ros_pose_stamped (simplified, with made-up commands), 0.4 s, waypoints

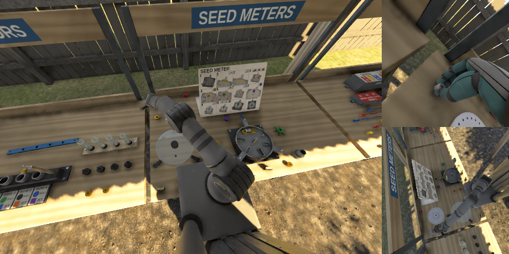R 631 280 16, 5 0 -100, 100 1 5, 6, tips 13 30 105, 20 49 105, 5 48 106. Base. Head -10 58. Camera 8 148 701, 52 -9 -85, -17 -98 0
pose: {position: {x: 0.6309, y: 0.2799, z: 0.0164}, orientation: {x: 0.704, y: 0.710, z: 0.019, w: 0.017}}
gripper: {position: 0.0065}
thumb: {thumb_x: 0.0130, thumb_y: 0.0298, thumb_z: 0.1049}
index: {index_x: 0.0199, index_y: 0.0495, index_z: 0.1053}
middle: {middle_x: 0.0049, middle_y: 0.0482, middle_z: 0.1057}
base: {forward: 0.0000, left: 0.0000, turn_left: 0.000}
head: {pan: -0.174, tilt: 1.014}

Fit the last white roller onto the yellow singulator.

pose: {position: {x: 0.6308, y: 0.2801, z: 0.0406}, orientation: {x: 0.704, y: 0.710, z: 0.019, w: 0.017}}
gripper: {position: 0.0000}
thumb: {thumb_x: 0.0138, thumb_y: 0.0406, thumb_z: 0.1018}
index: {index_x: 0.0190, index_y: 0.0448, index_z: 0.1038}
middle: {middle_x: 0.0047, middle_y: 0.0419, middle_z: 0.1029}
base: {forward: 0.0001, left: 0.0000, turn_left: 0.000}
